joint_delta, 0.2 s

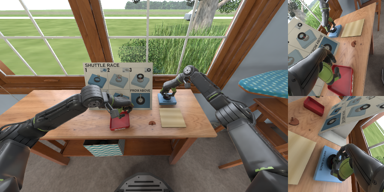R joints 70 26 -53 52 89 -80 -59, 613 -169 38, 0 -1 -100, 23 97 -1, 8, tips 18 30 106, 19 62 109, 6 44 68, -10 40 60, -21 40 54. L joints 58 45 -55 125 61 -77 25, 421 95 81, 1 -1 -100, -72 70 -1, 7, tips 18 -31 107, 18 -63 108, 6 -44 74, -10 -40 66, -21 -39 60. Torso joints 221. Base. Camera 106 0 506, 74 0 -68, -1 -100 0

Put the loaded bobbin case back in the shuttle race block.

R494507503512501506512492t500504498i501492496m500500497r500501497l500500498 L500500500500500500500501t500500500i500500500m500500500r500500500l500500500 B500500500
